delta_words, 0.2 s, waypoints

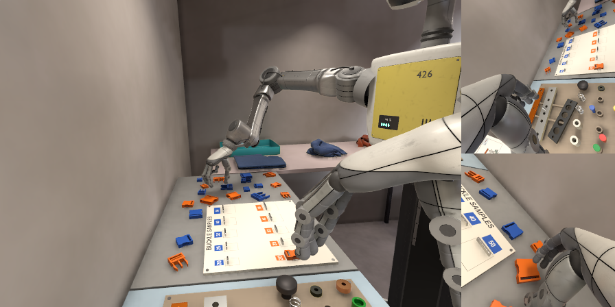R -65 346 937, 0 100 0, -92 0 -40, 51, tips 13 17 134, 26 84 136, 7 84 136, -11 43 71. L 134 158 195, 0 100 0, 74 0 -67, 104, tips 9 10 133, 25 -112 135, 6 -113 135, -11 -113 131. Base. Camera 1224, -1 23 97, 100 4 0

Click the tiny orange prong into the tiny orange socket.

R left 32 down 5 away 58 ccw 3 open 1t500500500i500500500m500500500r500501499 L right 0 B500500500
